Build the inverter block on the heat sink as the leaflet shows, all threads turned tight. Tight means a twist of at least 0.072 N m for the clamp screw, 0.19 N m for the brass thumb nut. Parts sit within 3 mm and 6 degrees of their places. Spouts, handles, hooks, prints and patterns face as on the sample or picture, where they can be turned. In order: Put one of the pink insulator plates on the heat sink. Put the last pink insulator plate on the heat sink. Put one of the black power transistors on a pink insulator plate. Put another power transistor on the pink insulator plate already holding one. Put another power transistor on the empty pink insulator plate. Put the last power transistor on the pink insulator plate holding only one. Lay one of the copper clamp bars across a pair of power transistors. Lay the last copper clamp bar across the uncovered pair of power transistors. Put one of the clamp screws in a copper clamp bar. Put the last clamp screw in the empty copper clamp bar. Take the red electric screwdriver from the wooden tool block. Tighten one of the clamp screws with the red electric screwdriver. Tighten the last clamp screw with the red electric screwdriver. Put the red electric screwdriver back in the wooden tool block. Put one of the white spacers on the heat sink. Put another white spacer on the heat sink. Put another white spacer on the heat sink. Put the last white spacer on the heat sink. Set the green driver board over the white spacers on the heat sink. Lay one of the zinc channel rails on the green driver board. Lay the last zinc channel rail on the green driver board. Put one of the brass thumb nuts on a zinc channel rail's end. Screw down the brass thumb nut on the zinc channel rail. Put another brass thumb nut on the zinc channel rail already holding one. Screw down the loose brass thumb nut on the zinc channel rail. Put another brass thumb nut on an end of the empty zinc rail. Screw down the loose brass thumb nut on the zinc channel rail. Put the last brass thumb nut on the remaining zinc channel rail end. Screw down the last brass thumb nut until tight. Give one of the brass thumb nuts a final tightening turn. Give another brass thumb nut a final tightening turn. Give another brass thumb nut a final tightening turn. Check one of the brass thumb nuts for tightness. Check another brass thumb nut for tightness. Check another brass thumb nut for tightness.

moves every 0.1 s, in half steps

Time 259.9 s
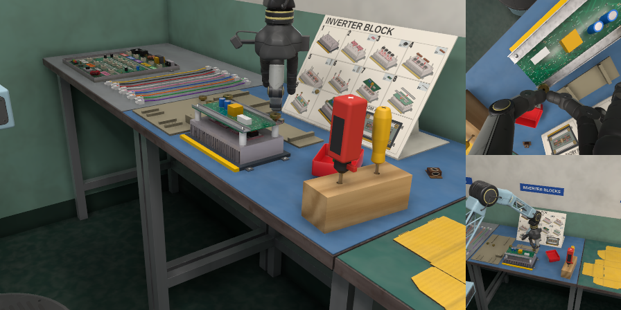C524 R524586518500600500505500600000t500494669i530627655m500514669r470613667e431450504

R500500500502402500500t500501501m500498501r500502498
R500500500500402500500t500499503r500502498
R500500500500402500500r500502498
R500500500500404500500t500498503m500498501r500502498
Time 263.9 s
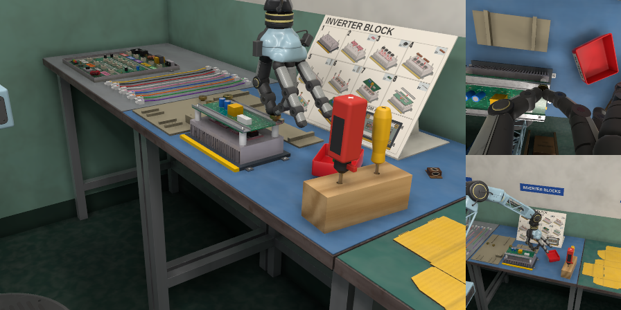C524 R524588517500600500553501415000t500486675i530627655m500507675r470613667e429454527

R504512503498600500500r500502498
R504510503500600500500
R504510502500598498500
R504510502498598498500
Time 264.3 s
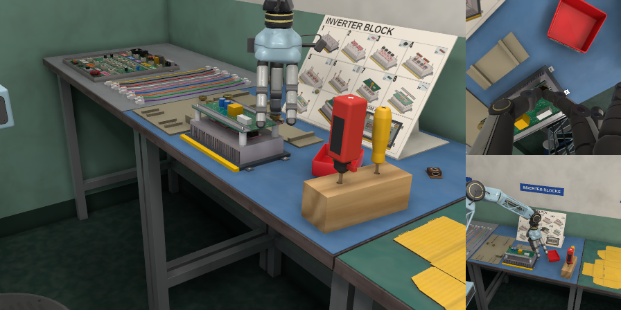C524 R524588517500600501483501401000t500487675i530627655m500507675r470610669e429457536

R504510502498598500500
R506510499498598500500m500502501r500502498
R504510500498598500500e500534552
R504510500498598500500m500501501r500502498e500534552
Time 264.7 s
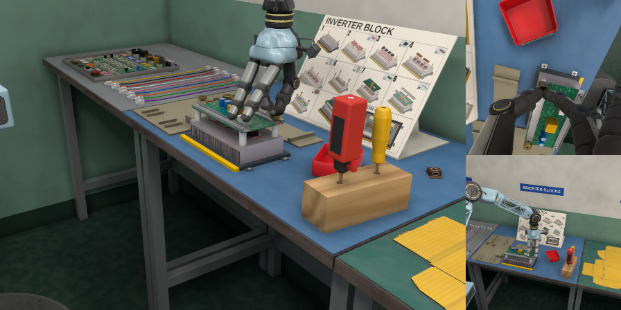C524 R524588518500600501429500430000t500487675i530627655m500508675r470607671e428462545

R504510500498596500500m500500501r500502499e502534548
R504510498498590500500m500498500e500538552
R502510498498582498500r500502499e500540550
R502510500498566498500e501532538
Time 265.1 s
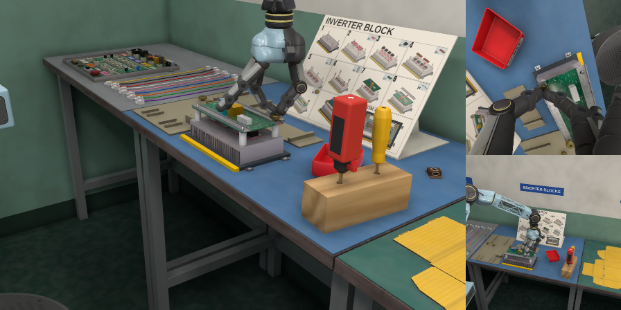C524 R524588518500600500400500494000t500487675i530627655m500508675r470608671e428468555

R502510500500550500500e503524524
R502510500500532500500m500500501r500502499
hold
Rm500498500r500502499
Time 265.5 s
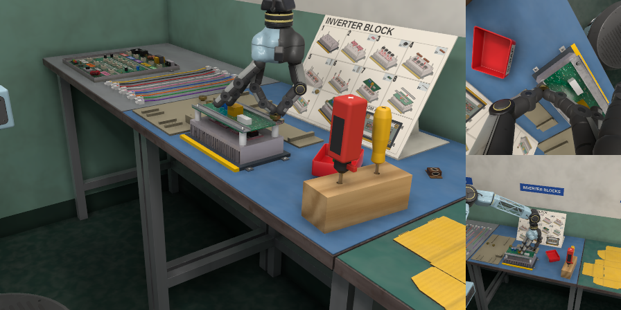C524 R524588518500600500401500512000t500487675i530627655m500508675r470608670e428471558

hold
hold
R502500500r500502499
R502490500m500500501r500502499
R502486500500490500500r500502499
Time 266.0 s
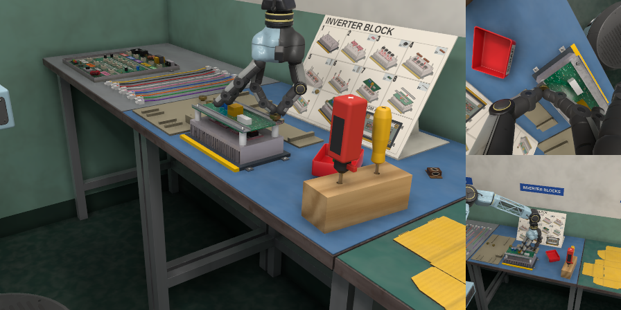C524 R524587517500600500401500512000t500487676i530627655m500508675r470611668e427471558

R502490502500474500500m500501501r500502499
R500496500500454500500m500501501r500502499
R500500500500436500500m500501501
R500498500500422500500m500501501r500502499
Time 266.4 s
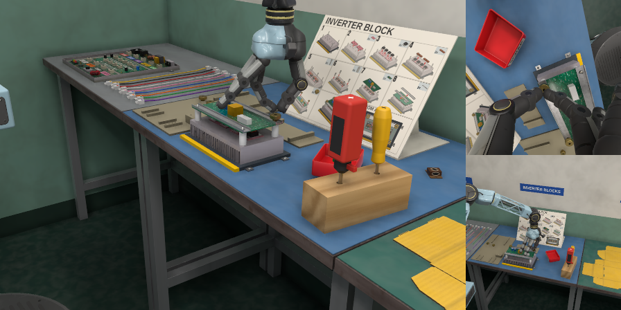C524 R524586518500600500402500480000t500487676i530627655m500509677r470612668e427467555

R500500500502414500500m500501501
R500500502502410500500m500501501
R500498498500406500500r500502498
R500498500500404500500r500502498
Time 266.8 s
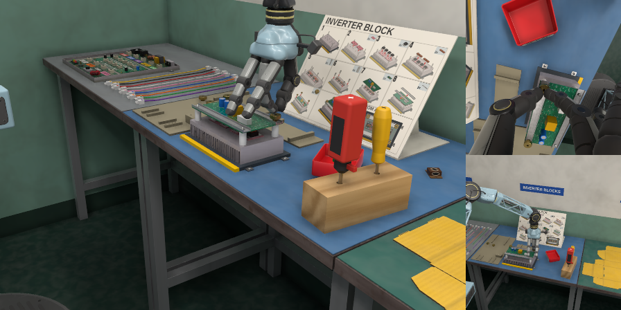C524 R524586517500600500436500423000t500487675i530627655m500511678r470614666e427461546

R498500500500404500500r500504497
R500500500502406500500r500505496e502480464
R500500500502406500500r500505496
R500500500500404500500r500504497
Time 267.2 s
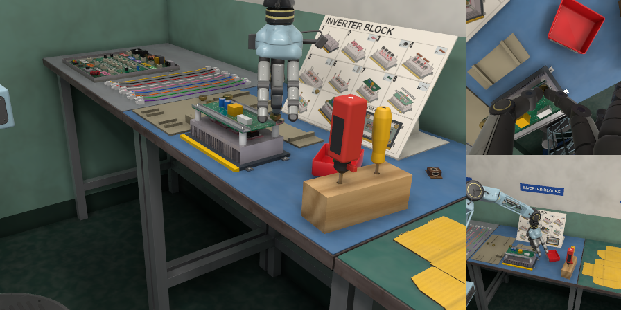C524 R524586518500600500502500400000t500487675i530627655m500511678r470618662e428457538

R498500498500404500500r500505496
R500500498502406500500
R502500498502406500500
R500500498500404500500r500502498
